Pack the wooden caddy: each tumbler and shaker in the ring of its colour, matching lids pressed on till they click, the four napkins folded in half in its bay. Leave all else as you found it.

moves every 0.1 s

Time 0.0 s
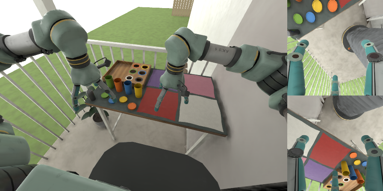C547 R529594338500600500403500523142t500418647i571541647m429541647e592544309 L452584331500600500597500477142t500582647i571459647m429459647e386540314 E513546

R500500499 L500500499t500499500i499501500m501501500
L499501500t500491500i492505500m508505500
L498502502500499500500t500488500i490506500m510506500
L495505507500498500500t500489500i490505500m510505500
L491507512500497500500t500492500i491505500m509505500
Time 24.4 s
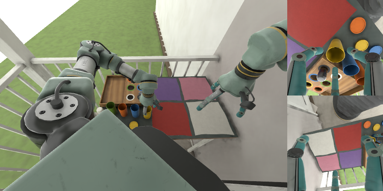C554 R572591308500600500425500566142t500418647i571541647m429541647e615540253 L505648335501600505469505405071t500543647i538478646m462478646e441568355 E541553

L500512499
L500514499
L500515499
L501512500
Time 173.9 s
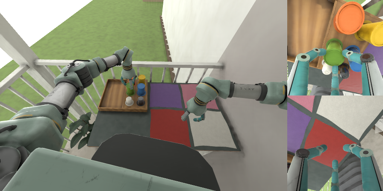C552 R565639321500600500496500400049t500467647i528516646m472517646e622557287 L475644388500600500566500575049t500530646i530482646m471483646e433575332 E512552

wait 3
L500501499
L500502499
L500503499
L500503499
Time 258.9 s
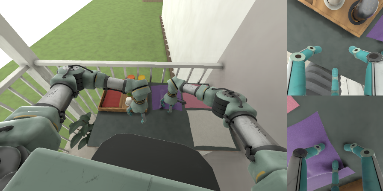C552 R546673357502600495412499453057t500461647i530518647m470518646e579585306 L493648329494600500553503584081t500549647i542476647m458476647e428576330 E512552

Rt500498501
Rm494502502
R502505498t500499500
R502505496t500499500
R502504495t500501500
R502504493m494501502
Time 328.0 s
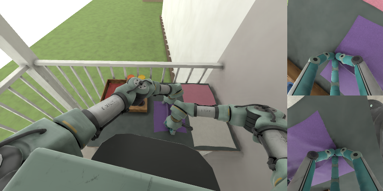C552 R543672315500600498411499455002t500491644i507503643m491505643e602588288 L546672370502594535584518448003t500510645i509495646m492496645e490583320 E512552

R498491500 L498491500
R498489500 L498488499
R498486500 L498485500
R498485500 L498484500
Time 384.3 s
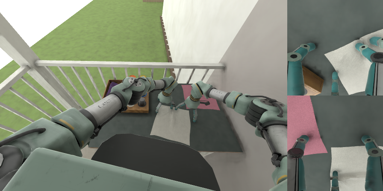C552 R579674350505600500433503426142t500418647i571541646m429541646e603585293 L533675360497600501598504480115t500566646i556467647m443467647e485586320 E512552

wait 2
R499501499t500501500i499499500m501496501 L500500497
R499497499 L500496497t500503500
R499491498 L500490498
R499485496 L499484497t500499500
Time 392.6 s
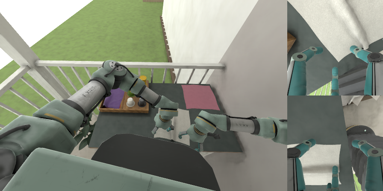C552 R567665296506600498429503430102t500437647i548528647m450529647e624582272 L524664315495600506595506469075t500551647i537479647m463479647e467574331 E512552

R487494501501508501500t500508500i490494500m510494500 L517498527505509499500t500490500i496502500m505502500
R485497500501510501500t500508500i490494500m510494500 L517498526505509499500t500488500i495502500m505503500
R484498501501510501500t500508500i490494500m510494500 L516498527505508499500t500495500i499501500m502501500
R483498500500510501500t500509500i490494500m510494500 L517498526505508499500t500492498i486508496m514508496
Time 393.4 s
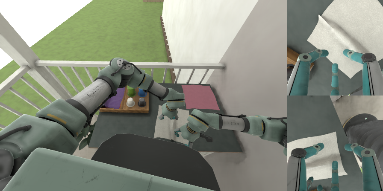C552 R557664297503600499415502447061t500458647i532519647m467519647e619587276 L535663333500599517587508452044t500533646i525486645m476486645e474571329 E512552

R484499500501510502500t500514496i481488493m520489493 L516498526505508499500
R483501500501510501500t500503499i497498499m503498499 L517498526505509499500m497498500
R482501500501509501500t500514497i489493496m512493496 L517499526506509499500i501499500
R479503501500508500500t500497502i510506503m490506503 L518500525506508499500
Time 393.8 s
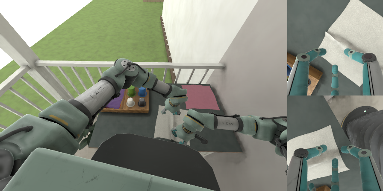C552 R550664297501600500409501459036t500470645i521512644m479512644e616590278 L542662344503597523581511443055t500536647i530482647m470482646e479570328 E512552

R477504501500508500500 L518502524505506499500
R477507501500508500500t500494502i510506503e481511513 L519503524505505499500
R479509501500508500500 L520504523506504500500
R485512500 L520505523507505500500
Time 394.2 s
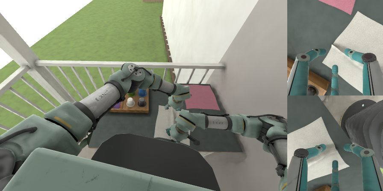C552 R543666298501600499405501467054t500465647i530517646m470518646e610594282 L549663353505596529578515439055t500536647i531482647m469482646e485573325 E512552

R490515499500503500500 L519507521507505500500
R495516499 L515511516
R498515499 L510516510
R499512500 L504518504
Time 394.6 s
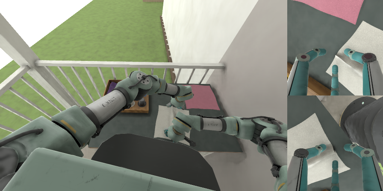C552 R542671298501600499405501469054t500465647i530518646m470518646e607597282 L554668358505594533575518437055t500536647i531482647m469482646e492578319 E512552

R499510499 L500517501
R499507499 L499512500
L499508499
R500502500
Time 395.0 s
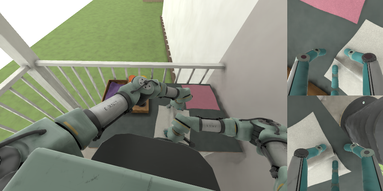C552 R541673298501600499405501469054t500465647i531518646m470518646e607599281 L554671359506594533575518437055t500536647i531482647m469482646e493582317 E512552

hold
hold
R499500499
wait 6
R499502499499500501500 L498502500500501499500
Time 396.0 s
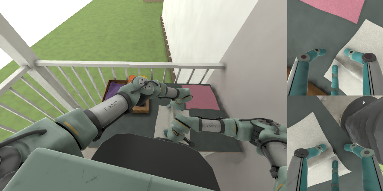C552 R542673298501600499405501469054t500465647i531518646m470518646e607599281 L554672359506594533575518437055t500536647i531482647m469482646e493583317 E512552

R499504499 L499504500
R499504499499501501500 L499504500
R499502500t500501500 Lt500497500i498501500m502501500
Rt500505499i495497499m505497499 L499501499t500496499i495503499m504503499
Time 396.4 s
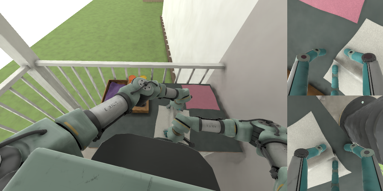C552 R541674298500600498405499470054t500465647i530518646m470518646e607600280 L554673359507594533575517436053t500534647i530483647m470483646e493583316 E512552

R500500501t500504500i497498500m502498500 Lt500491497i488507496m511506497
Rt500504499i496497499m504497499 L498501498t500486496i482510493m517510494
R500500501t500507498i491495497m509495497 Lt500499501i499501501m500500501
R499500501t500503500i497498500m503498500 L499500497t500502502i502499502m499499502
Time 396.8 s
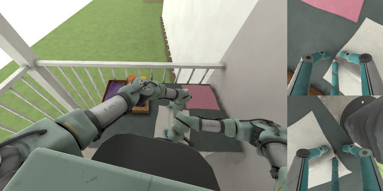C552 R542675298500600498405499470043t500470646i526514645m474515645e607600280 L554673359507594533575517436027t500524644i517490643m482490643e493584316 E512552

R499500501t500501500 Lt500498501i498501501m502501501
R499500501t500504499i495497499m505497499 L499500497t500501500i501499501m499499501
R500500501t500503501i498499501m502499501 Lt500495499i495503499m505503499
R500500501i498499501m502499501 L498500497t500491497i490506496m510506496
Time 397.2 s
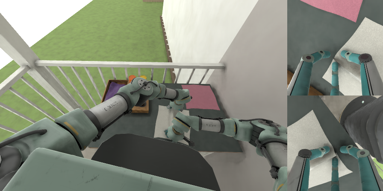C552 R542675299500600498405499470033t500475646i521512645m479512645e607600280 L554674358507594533575517436030t500525645i518489645m481489645e493584317 E512552

R500500501t500502502i499499502m501500502 Lt500488495i486509493m514509493
R500500501t500504501i497498501m503498501 L499500497t500499502i501499502m500500502
R500500501t500505500i496498500m504498500 L499501498t500503504i504498505m497498505
R500500501t500505500i495498500m504497500 L499501498t500503504
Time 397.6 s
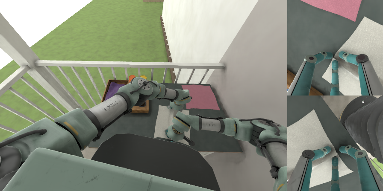C552 R542674300500600498405499470026t500479647i518510647m481511647e607599280 L554674357507594533575517436020t500520646i515491646m485491646e492583317 E512552

R499501501t500505498i495497498m505497498 L499501497t500497501i500500502m501500502
R499500501t500509496i489494495m511494495 Lt500497500i499500500m501500500
R499500501t500513494i484491491m516491491 L498501497t500495498i494504497m506504497
R500500501t500511495i486492492 Lt500494498i491505496m509505496
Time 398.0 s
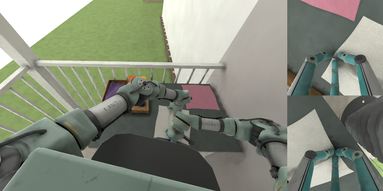C552 R542675300500600498405499470006t500488643i509505643m491506642e606599280 L554674357507594533575517436016t500517646i514492646m487492646e492583317 E512552

R500500502i491495495 L498501497t500495498
Rt500505498m508496496 Lt500496498i494504497m506504497
R499500501 Lt500501502i503499503m498499503
Lt500500502i502498503m498499503
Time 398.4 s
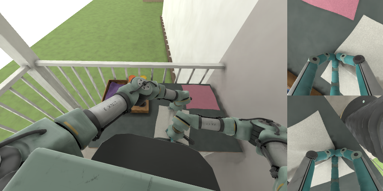C552 R542675301500600498405499470001t500491643i506503641m492504642e606599281 L554674356507594533575517436003t500512644i507497644m493496644e492583317 E512552

Rt500505498 Li502498503
Rt500506498i493497497m509496496 Lt500501500i500499500
Lt500496498i494503497m506503497
Rt500506497i492496496 Lt500495498i492504496m507504496
Rt500507497i491496496m510495495 L500498499t500494498i493504496m507504496
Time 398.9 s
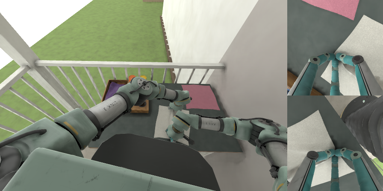C552 R542674301500600498405499470001t500491644i506503642m492504643e606599281 L554674356507594533575517436000t500510645i507496645m494497645e492583317 E512552

L500495499t500495498i493504496m507504496
Rm511495494 L500494499t500502501i501499501m499499501
Rt500507496i491496495m511494494 Lt500498499i496502498m505502497
Rt500507496 Lt500503502i503498502m497498502
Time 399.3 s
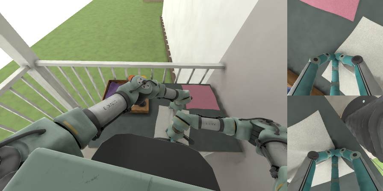C552 R542675301500600498405499470000t500492644i506502643m492504644e606599281 L554673356507594533575517436001t500510645i507496645m493497645e492582318 E512552

Lt500499500i499500499m502500499
Rt500508496i490495494 L499499499i498501499m503501499
L499496499t500501499i500500499m500499499
Rm512494493 L499494500t500506501i505496501m494496501
L499493500t500508501i508495501m491495501
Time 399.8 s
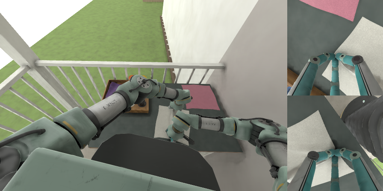C552 R542675301500600498405499470000t500492644i506502643m492504644e606599281 L554672356507594533575517436004t500512645i508496645m492496645e492582318 E512552

L499494501m492495501
L498495501t500504500i506497501m494497501
L498496501t500505500i506497501m495497501
hold
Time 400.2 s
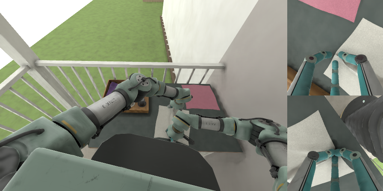C552 R542675301500600498405499470000t500492644i506502643m492504644e606599281 L553670357507594533575517436022t500519646i516491646m484491647e491580319 E512552

L499499501t500505500i505497500m495497500
L499499501t500504500
L499499501t500505500i504497500m495497500
L499499501t500505500i504497500m496497500
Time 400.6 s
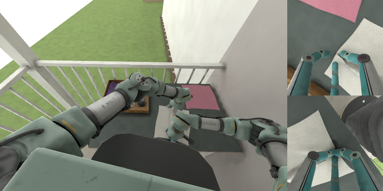C552 R542675301500600498405499470000t500492644i506502643m492504644e606599281 L553670358507594533575517436033t500525646i521488646m479488647e491580319 E512552

Lt500505500i505497500m495497500
L499499501t500505500i505497500m496497500
L499499501t500505500i505497500m495497500
L498499501t500505500i504498500m495498500
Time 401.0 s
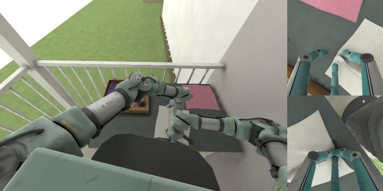C552 R542675301500600498405499470000t500492644i506502643m492504644e606599281 L553669358507594533575517436045t500531646i526484647m474485647e491580319 E512552

L498499501t500505500i505498500m495497500
L498500502t500505500i504498500m496498500
Lt500505500i505497500m495497500
L499500501t500504500
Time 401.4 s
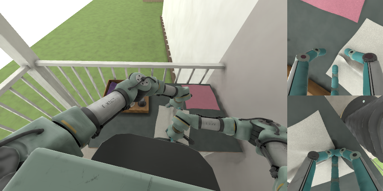C552 R542675301500600498405499470000t500492644i506502643m492504644e606599281 L553669359507594533575517436057t500537646i531482647m469482647e491580319 E512552

L499500500i503498500
L499500500
hold
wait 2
L499501499
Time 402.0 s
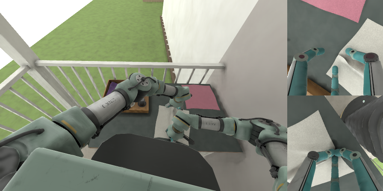C552 R542675301500600498405499470000t500492644i506502643m492504644e606599281 L553669359507594533575517436063t500539646i534480647m466480647e491580319 E512552

L499502499501500501500
L499503499501500503500
L499503499501500504500
L499503499501500504500
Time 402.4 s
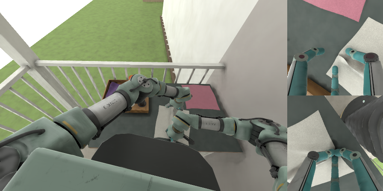C552 R542675301500600498405499470000t500492644i506502643m492504644e606599281 L553670359504594534574520436063t500539646i534480647m466480647e493581318 E512552

L499503498501500504500
L499503498501500504500
L499502499e506508493
L499502499500500502500e503508494
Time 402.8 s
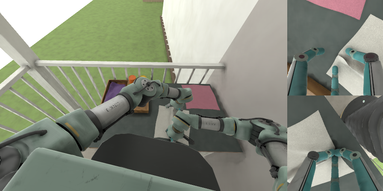C552 R542675301500600498405499470000t500492644i506502643m492504644e606599281 L553671359500594535573523436063t500539646i534480647m466480647e496582315 E512552

hold
hold
hold
hold
L499501499
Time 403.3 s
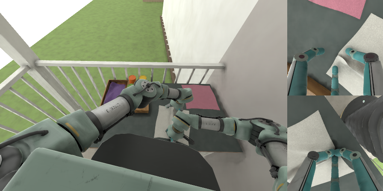C552 R542675301500600498405499470000t500492644i506502643m492504644e606599281 L553672359499594535573524436063t500539646i534480647m466480647e496584314 E512552

L499502499
L499504499
L499504499
L499505499
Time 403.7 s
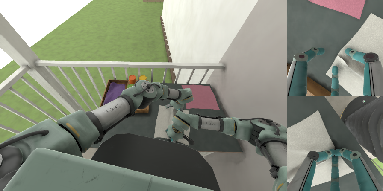C552 R542674301500600498405499470000t500492644i506502643m492504644e606599281 L553673359500594535573524436062t500538646i534480647m466480647e496584314 E512552

hold
Lt500502501
hold
L497503500t500504502
hold
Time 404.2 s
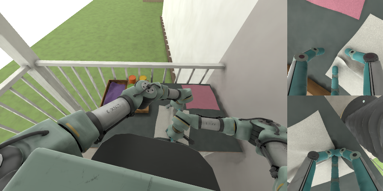C552 R542675301500600498405499470000t500492644i506502643m492504644e606599281 L553673359500594534573523436061t500537646i534480647m466480647e496585314 E512552

L496503500
L496503500t500504502
L495504500t500504501
L494504501t500504501
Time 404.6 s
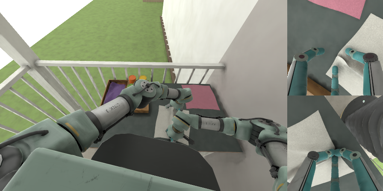C552 R542675301500600498405499470000t500492644i506502643m492504644e606599281 L553672359500594534573523436063t500539647i534480647m466480647e495584315 E512552

L493504501
L493503500t500503501
L492504500
L492504499
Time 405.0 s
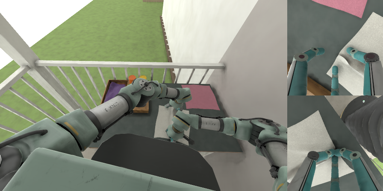C552 R542675301500600498405499470000t500492644i506502643m492504644e606599281 L552672360501594534574523436065t500543647i534480647m466480647e494584316 E512552

L492504499t500499500
L492504499
Lt500497500
L494503500t500497500
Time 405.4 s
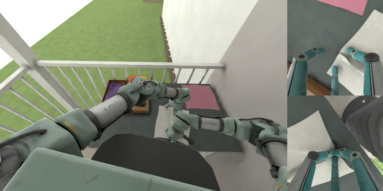C552 R542675301500600498405499470000t500492644i506502643m492504644e606599281 L551672360501594534574523436065t500543647i534480647m466480647e493583317 E512552

Lt500496499
Lt500495499
hold
Lt500496500
L497502500501500501500
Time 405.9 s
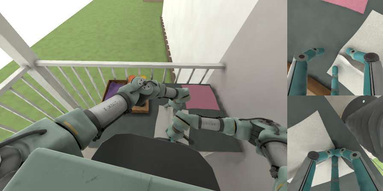C552 R542675301500600498405499470000t500492644i506502643m492504644e606599281 L550672360500594534573523436063t500540646i534480647m466480647e493583317 E512552

hold
L497502500t500497500
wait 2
L497503500
L498503500
hold
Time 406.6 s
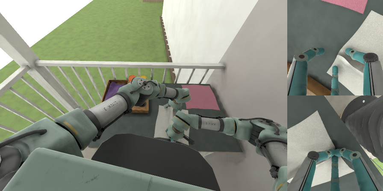C552 R542675301500600498405499470000t500492644i506502643m492504644e606599281 L550672360500594535573523436063t500539647i534480647m466480647e493583317 E512552

L499503500
L501503500
L502503499t500499500
L504503499
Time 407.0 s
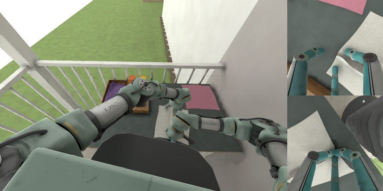C552 R542675301500600498405499470000t500492644i506502643m492504644e606599281 L551673360500594534573523436061t500536646i534480647m466480647e494584316 E512552

L505502499t500502500
L506502499t500504501
L507502498t500505501
L507503497t500506501
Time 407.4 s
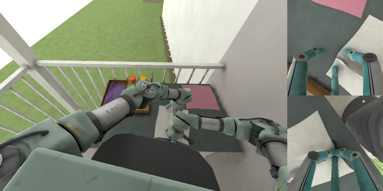C552 R542675301500600498405499470000t500492644i506502643m492504644e606599281 L553673360499594535573524436060t500534645i534480647m466480647e496585314 E512552

L507503496t500508502
L508503496t500509502
L508502496t500511503
L508503496t500512503
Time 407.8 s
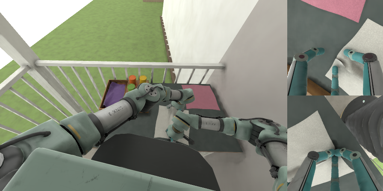C552 R542675301500600498405499470000t500492644i506502643m492504644e607599281 L555673359499594535573524436059t500534645i534480647m466480647e500586311 E512552

L507503496t500513503
Lt500513502e507509490
L504504496t500514502
Lt500515502
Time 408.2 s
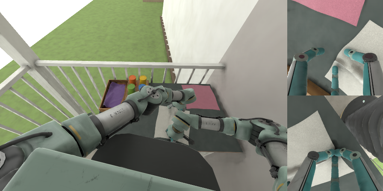C552 R542675301500600498405499470000t500492644i506502643m492504644e607599281 L557673359499594535573524436060t500535646i534480647m466480647e501587309 E512552

Lt500516502
Lt500516502
Lt500517502
hold
Lt500518503
hold
Lt500519503
hold
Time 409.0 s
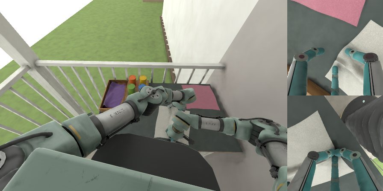C552 R542674301500600498405499470000t500492644i506502643m492504644e607599281 L557673360499594535573524436062t500537646i534480647m466480647e502587309 E512552

L500501499t500519502
L501502497
L501502495
L501501493t500514501
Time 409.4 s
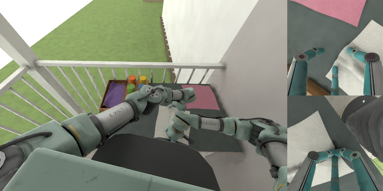C552 R542675301500600498405499470000t500492644i506502643m492504644e607599281 L557672360500594535573524436065t500543647i534480647m466480647e501587309 E512552

L500498493t500502501i496502500m504502500
L500496494500500498500t500497500
L502495496499500496500t500489499
L503494497499500493500t500495498i495503499m505503499
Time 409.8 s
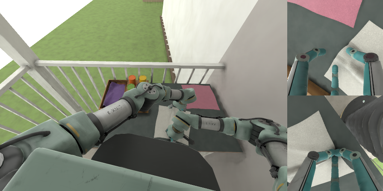C552 R542674301500600498405499470000t500492644i505502643m492504644e606599281 L557671358501594535574522436059t500541647i531482647m469482647e498585312 E512552

L504495497498500491500t500498499i499501500m501500500
L505497497498500489500t500497499i498501499m502502499
L505498497498500489500t500491499i493504498m507504498
L504501497498500491500t500496500i501499500m498499500
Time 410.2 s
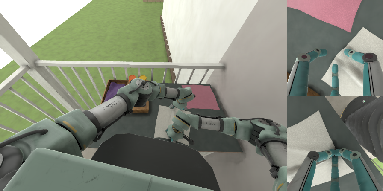C552 R542674301500600498405499470000t500492644i505502643m492504644e606599281 L560670357514594532576511436046t500534646i526485645m474485645e492585316 E512552

L503504497498500493500m497498501
L501507498499500496500
L501508498
L500506499
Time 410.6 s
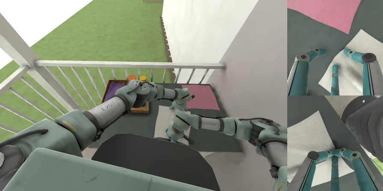C552 R542674301500600498405499470000t500492644i505502643m492504644e606599281 L561672357518593531576507436053t500534646i530483646m470483647e490587317 E512552

L500504499
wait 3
L499502499
hold
hold
